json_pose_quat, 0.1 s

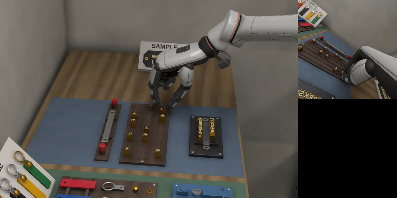R 661 -197 56, 17 6 -98, 94 30 18, 7, tips 22 46 176, 22 87 179, 9 62 105, -14 57 94, -30 55 84. Base. Camera 212 959 799, 34 -79 -51, -91 -41 3
{"arm": {"position": [0.661, -0.197, 0.056], "rotation": [0.053, 0.588, 0.804, 0.075], "gripper": 0.007, "thumb": [0.022, 0.046, 0.176], "index": [0.022, 0.087, 0.179], "middle": [0.009, 0.062, 0.105], "ring": [-0.014, 0.057, 0.094], "little": [-0.030, 0.055, 0.084]}, "base": [0.000, 0.000, 0.000]}

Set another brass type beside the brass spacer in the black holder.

{"arm": {"position": [0.660, -0.191, 0.045], "rotation": [0.054, 0.591, 0.801, 0.075], "thumb": [0.021, 0.046, 0.176], "ring": [-0.014, 0.057, 0.093], "little": [-0.030, 0.056, 0.085]}}
